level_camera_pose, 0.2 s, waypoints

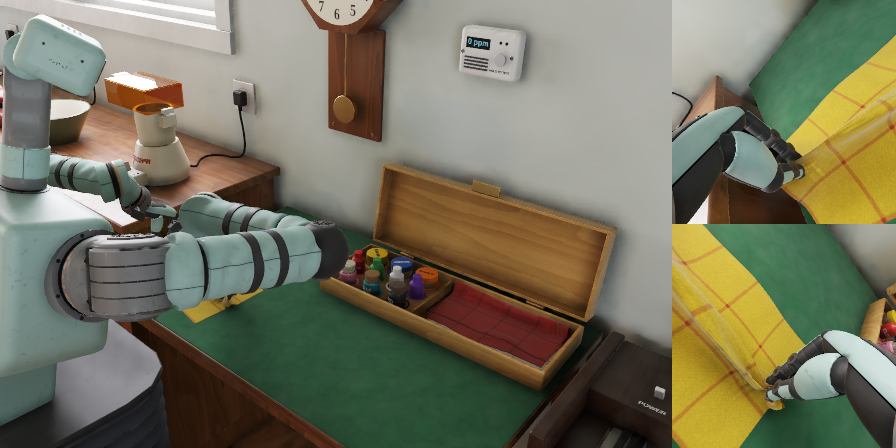R -223 705 1098, -18 96 -21, 64 28 72, 0, tips 11 32 106, 19 41 105, 3 41 107. L -368 664 1230, 0 100 0, -66 0 -75, 0, tips 14 -29 104, 18 -40 105, 3 -38 105. Base. Camera 733, 0 45 89, 100 0 0
R444676525482596479564528572000t500500500i500500500m500500500 L408666558500600500434500425000t500500500i500500500m500500500 B500500500

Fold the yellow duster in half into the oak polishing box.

R444674524484597481564525573000t506540479i495476485m502486492 L408665558t503467483i495523487m502511493
